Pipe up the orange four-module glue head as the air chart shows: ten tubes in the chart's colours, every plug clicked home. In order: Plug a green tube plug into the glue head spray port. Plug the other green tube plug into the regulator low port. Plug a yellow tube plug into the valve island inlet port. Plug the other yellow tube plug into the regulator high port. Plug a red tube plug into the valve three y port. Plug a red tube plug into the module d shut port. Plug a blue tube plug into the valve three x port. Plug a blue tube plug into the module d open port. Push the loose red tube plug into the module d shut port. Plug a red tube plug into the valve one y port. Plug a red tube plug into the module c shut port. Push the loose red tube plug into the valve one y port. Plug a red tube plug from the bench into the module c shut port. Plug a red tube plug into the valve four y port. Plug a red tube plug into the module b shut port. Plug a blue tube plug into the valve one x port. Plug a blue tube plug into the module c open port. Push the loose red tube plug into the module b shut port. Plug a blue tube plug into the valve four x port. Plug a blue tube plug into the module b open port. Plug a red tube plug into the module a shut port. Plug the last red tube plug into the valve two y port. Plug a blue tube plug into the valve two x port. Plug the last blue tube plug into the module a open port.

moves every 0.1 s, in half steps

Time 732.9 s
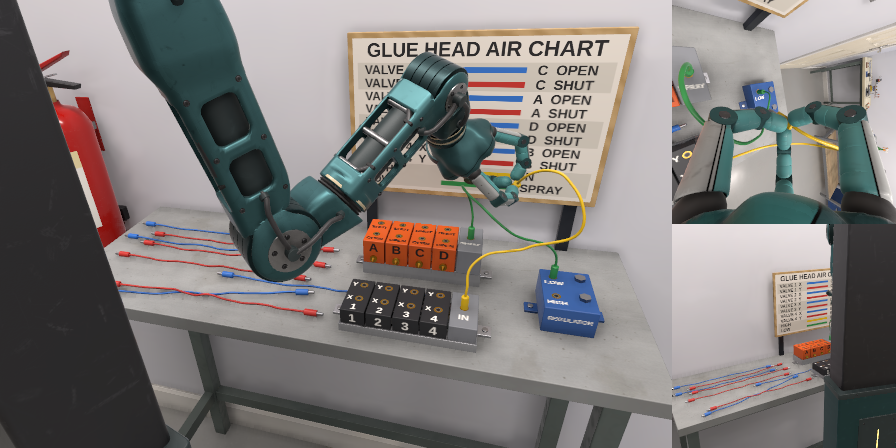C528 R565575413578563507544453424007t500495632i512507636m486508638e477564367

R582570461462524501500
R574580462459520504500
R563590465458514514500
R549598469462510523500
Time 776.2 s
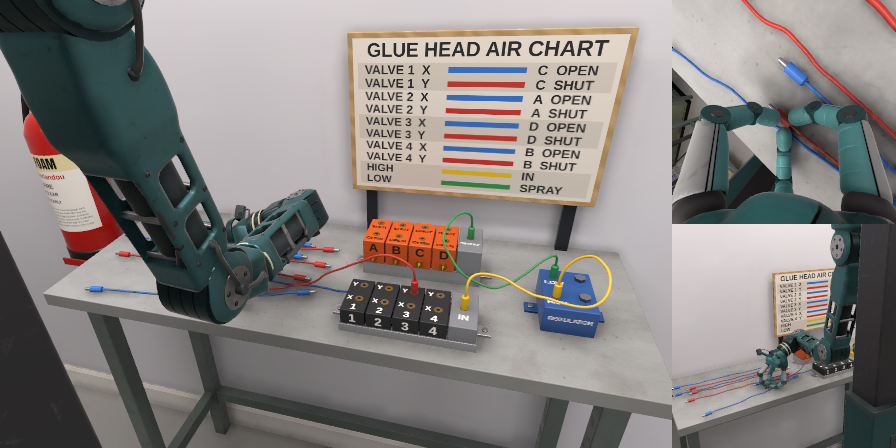C528 R438629429455589507588545485013t500487636i513507637m486508635e455576362

Rt500504500
Rt500504500
R501510502500500500500
hold
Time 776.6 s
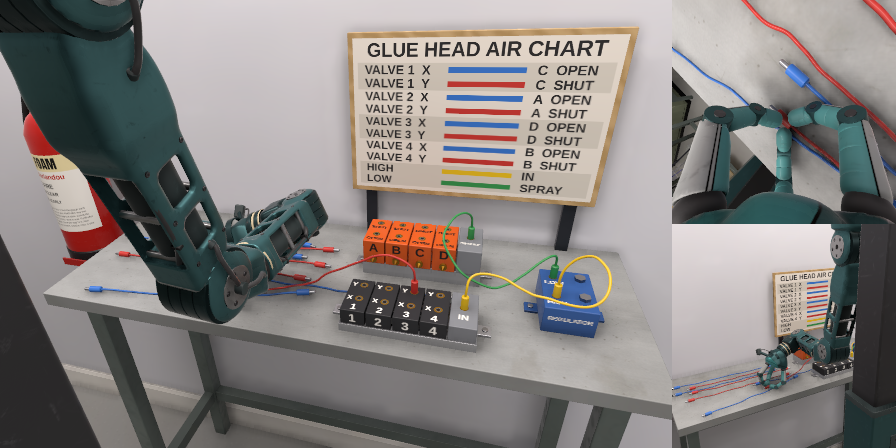C528 R438628429455589508588546485012t500489636i513507636m485509635e456576362

Rt500504501
hold
R502510499t500503501
Rt500503501
Rt500503501
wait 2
R502504499t500491502i501501500m502499501
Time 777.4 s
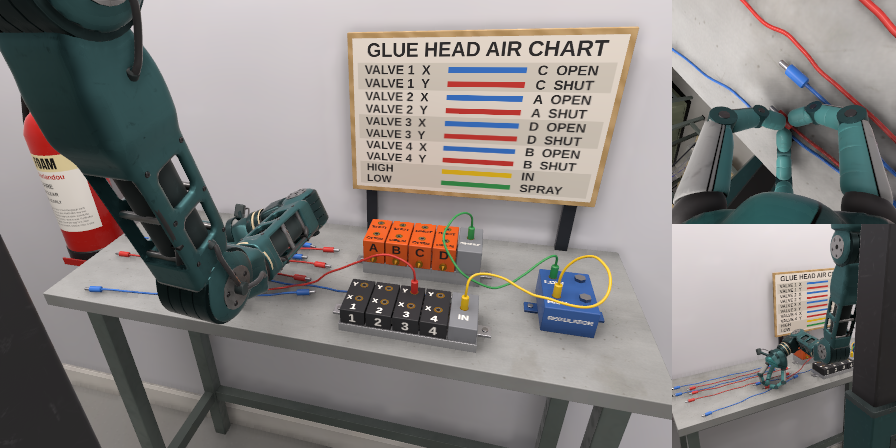C528 R438628430455589508588546485009t500493635i513507636m485509636e456576362

R502498499t500489502
Rt500481502i506503500m497502500
Rt500489500i506504500m494503500
Rt500495500
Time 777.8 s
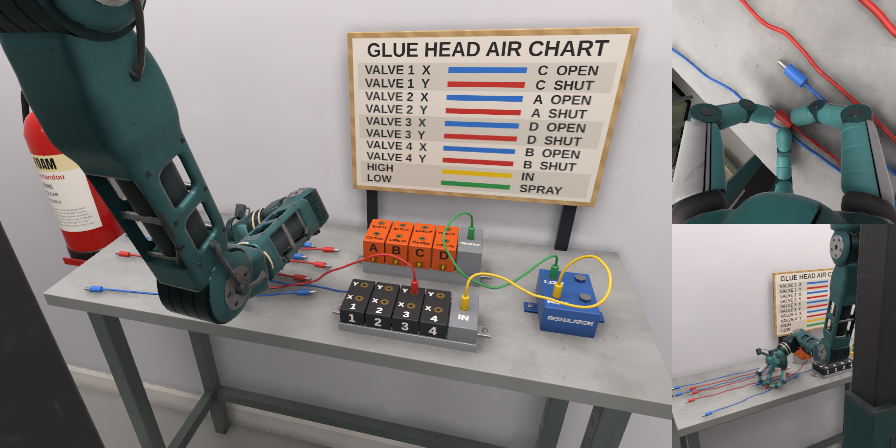C528 R438628430455589507588545485021t500479637i515509636m485509636e455576362

Rt500501500m497502500
hold
R500498500
R506486500
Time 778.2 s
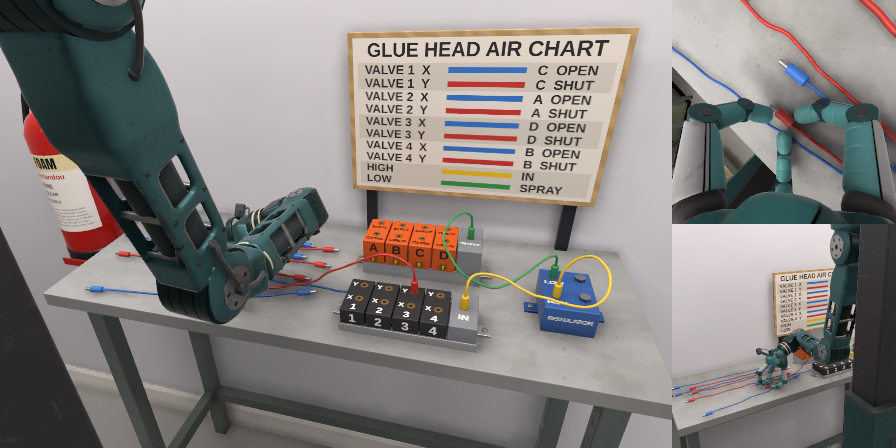C528 R438628429455589507588546485028t500477637i519511636m481511636e455576362

R512474497
R516468498
R516470498
R510482498
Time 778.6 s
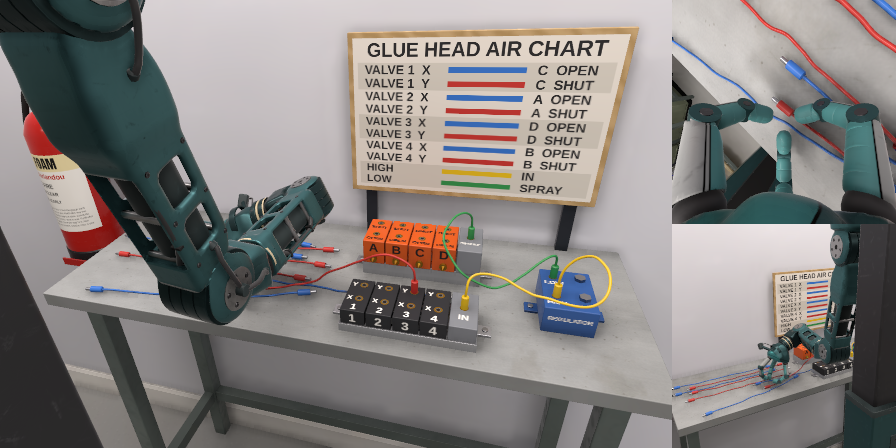C528 R441622429455589508588546485028t500477637i519511637m481511636e456576362

hold
R500500500
hold
R500498500501498497500
R497486499504496490500
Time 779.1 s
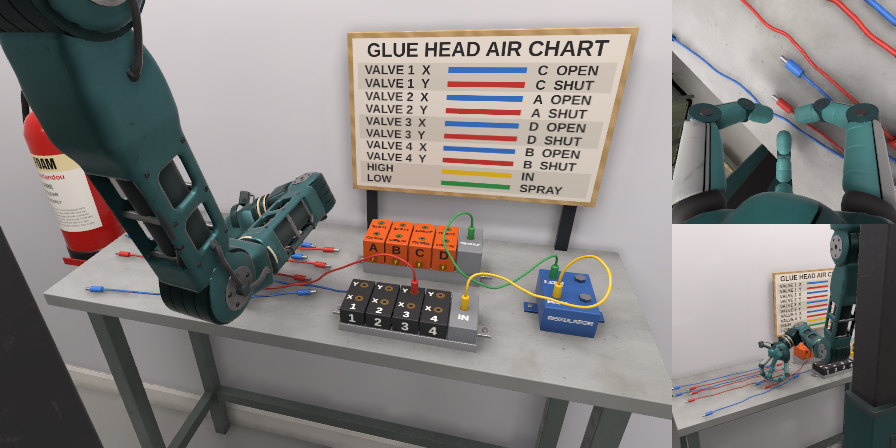C528 R442621429456589507588545485028t500477637i519511637m481511636e456576362

R496472500507492480500
R489468500508484468500
R483476501508478458500t500498500i502501500m498501500
R480500500503474451500t500496500i504502500m496502500
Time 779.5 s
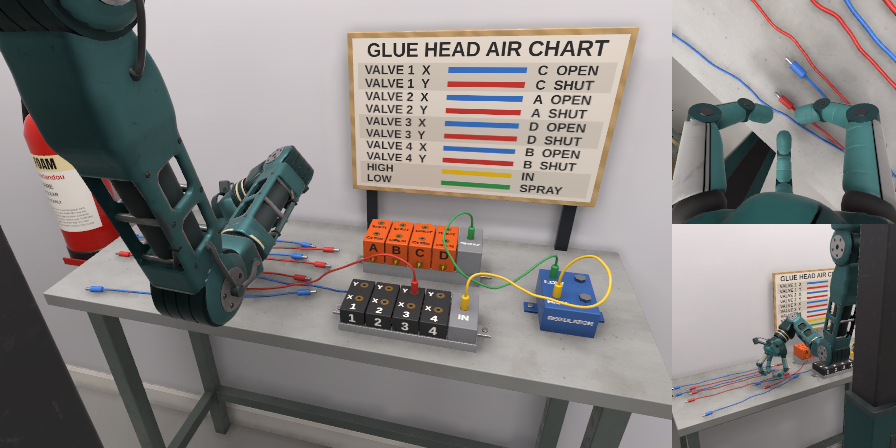C528 R440616429475596509597525497028t500477637i520511637m480511636e453576361

R483524501500476452500
R487536501496482465500
R494534500495488478500
R498522501498494490500
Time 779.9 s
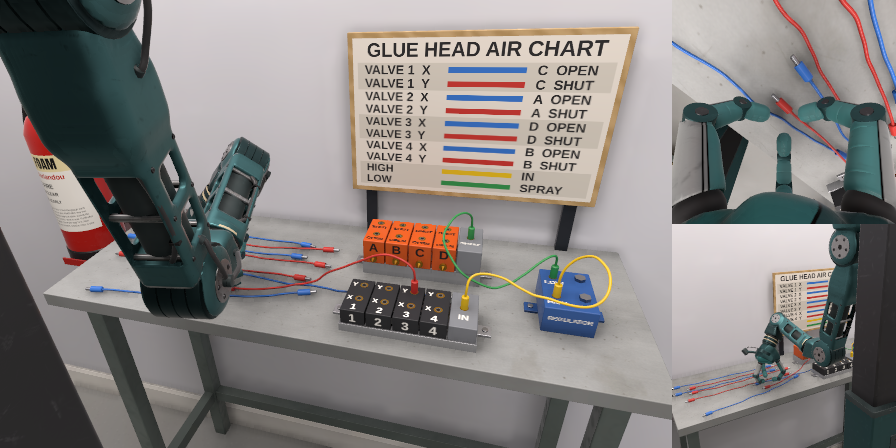C528 R438622429500600505599499510036t500474637i523513637m477513636e450576363

R501508502498498496500
R500500500
hold
R500502500t500504500i497499500m502499500
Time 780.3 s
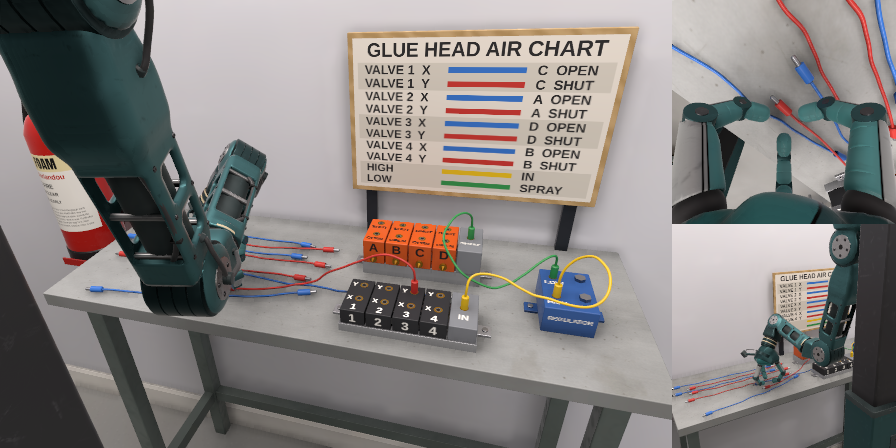C528 R438623429502600505599498511036t500474637i523513637m477513636e449576363

R498518501501504502500t500506500i496497500m504498500
R496532502501506502500
R497536499i496498500m504498500
R500528500t500501498i497498498m503498498
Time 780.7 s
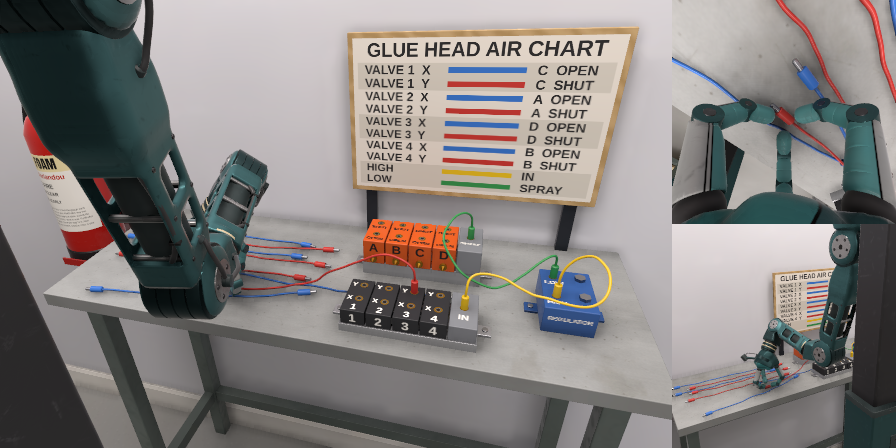C528 R438628429501600505600498509027t500479637i519511637m481511636e449576362

R500516500t500500499i499499500m502499500
R500510500t500500499i497498498m503498498
Rt500503499i493496496m507496496
Rt500506498i489493493m511494493
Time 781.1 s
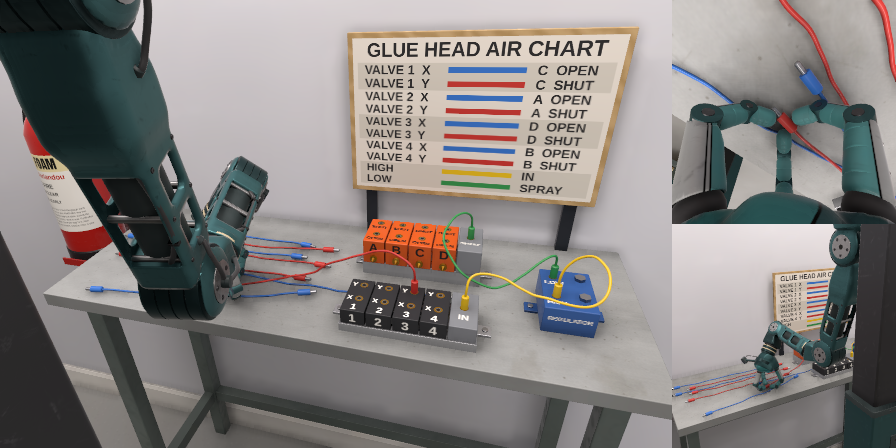C528 R437630429501600505600499509020t500481633i516509635m484509634e449576362

hold
Rt500504500i493496496m506496497
Rt500503500i492495495m507496496
hold
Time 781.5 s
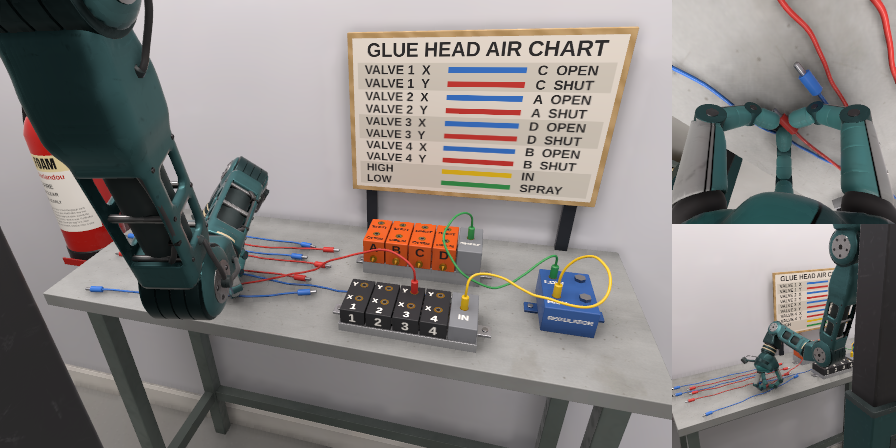C528 R438630430501600505600499509013t500485632i513508634m488507633e449576362

hold
hold
R504500498
R504494498499504498500
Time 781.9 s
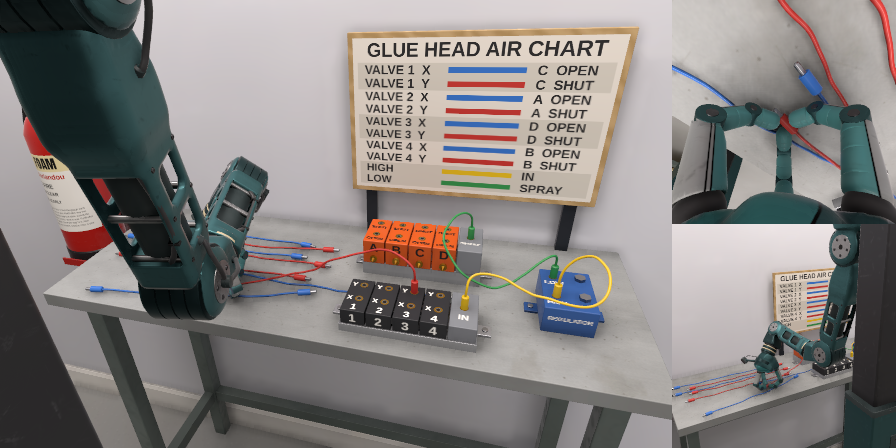C528 R438630429501600505600499509013t500486632i513508634m488507634e449576362

R504488498499518498500
R503484497500532500500
R506484493500550500500
R508486492500564500500
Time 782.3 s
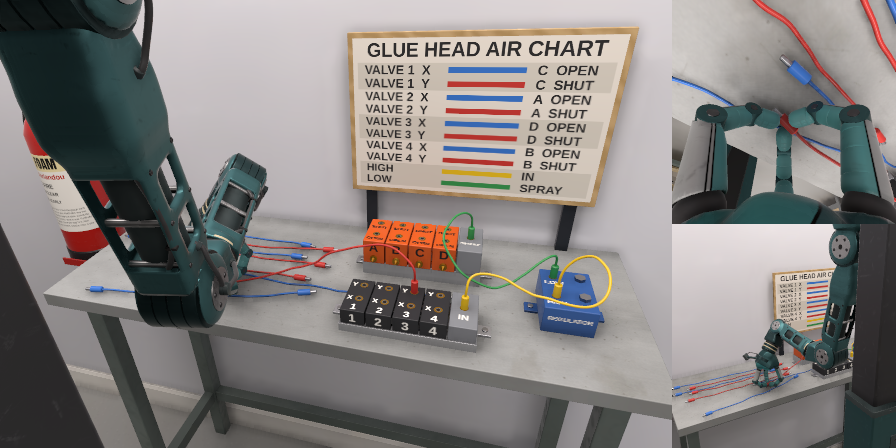C528 R439627429503600504599498487012t500486632i513508634m488507634e449577358

R510494492500570500500
R510504494500568500500
R507510495500556500500
R503514497502540499500
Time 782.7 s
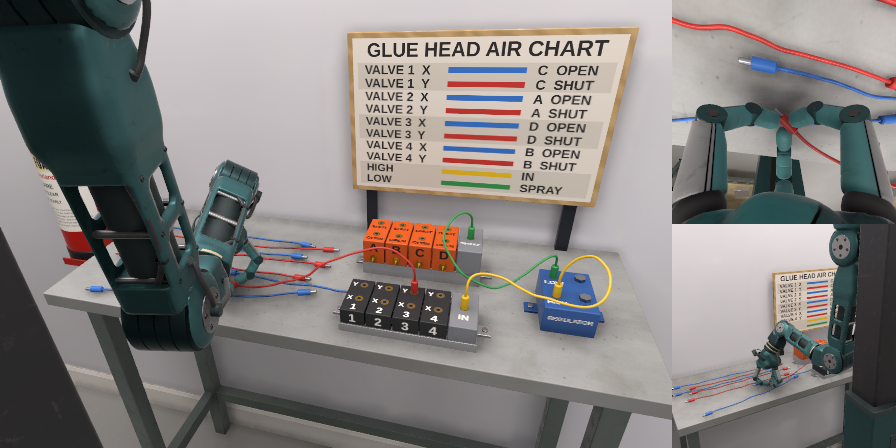C528 R441627427504600502582498443012t500486632i513508634m488507634e448578351

R502514499502520499500
R500514500t500502499i494497496m505497496
Rt500501500i498499499m502499499
Rt500499500i501500500m499500500
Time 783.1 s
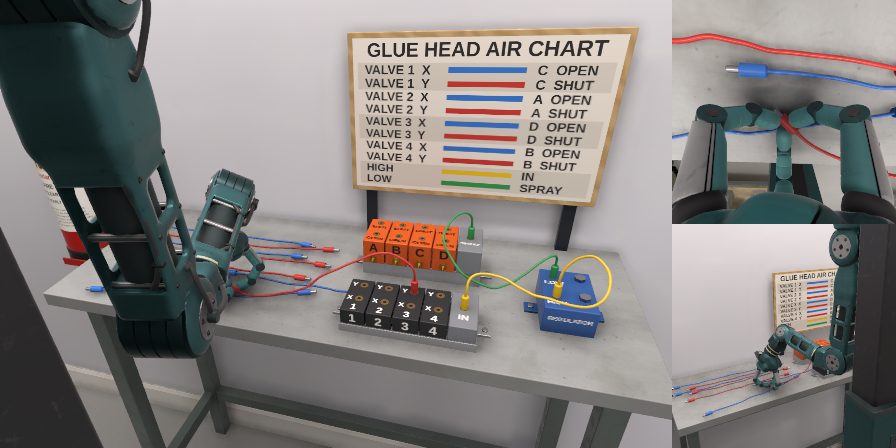C528 R441630427505600503577498436012t500486632i513508634m488507634e448578349

Rt500498501i501501500m499501500
Rt500497501i502501500m498501500
hold
hold
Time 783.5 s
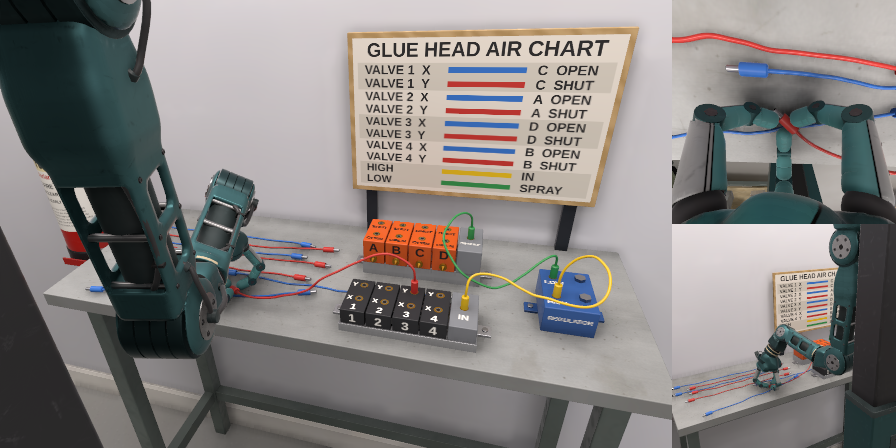C528 R441630427505600503577498436016t500484633i515509634m486508634e448578349

R500492500t500499500
R500480500
R500468500t500499500m499501500
R500466500t500498502i501501501m498501501
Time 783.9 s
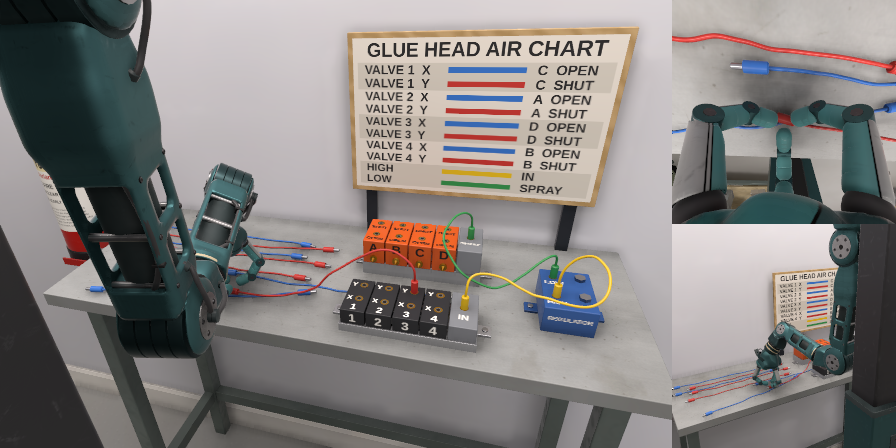C528 R441626427505600503577498436017t500483633i515509634m486508634e448578349

R501476502t500498503i502501502m497501502
Rt500498503
Rt500498502
R500500500
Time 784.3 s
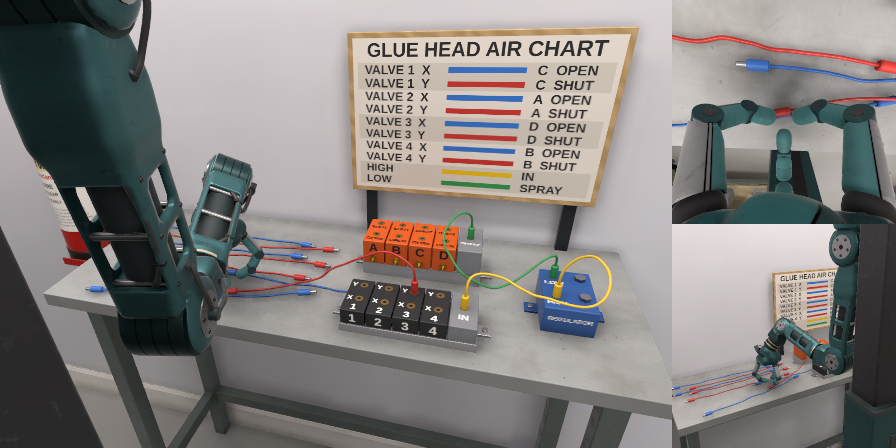C528 R441623427505600503577498436022t500481636i517510636m483510636e448578350

hold
hold
R500498500500498500500
R502482499501488508500
R504464500504476520500
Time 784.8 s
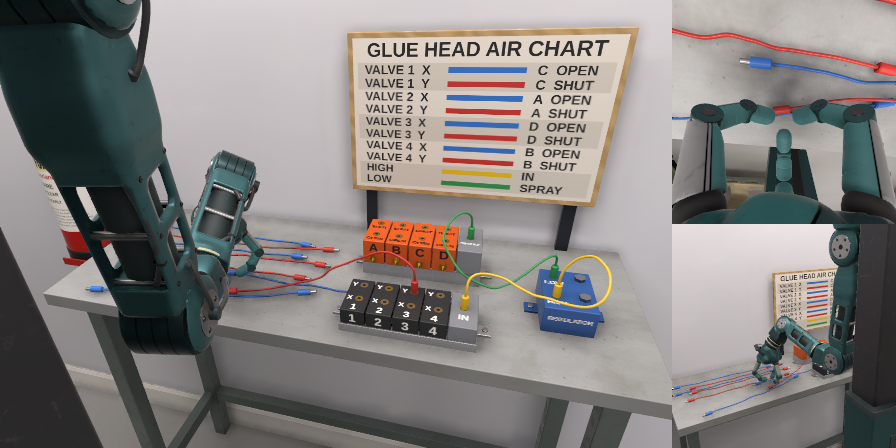C528 R441621427501600503581502441023t500480636i517510636m483510636e448578350

R510460498509460531500
R514472498510446539500
R516496498512438545500
R515520500512440545500
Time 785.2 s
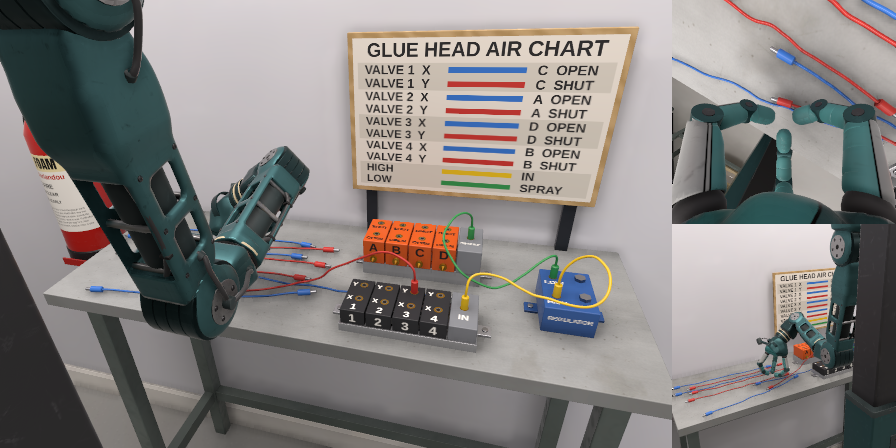C528 R443617427471595506592530477023t500480636i517510636m483510636e452577356

R509532501508454536500
R501532502505470522500
R497520499502486510500
R497508499
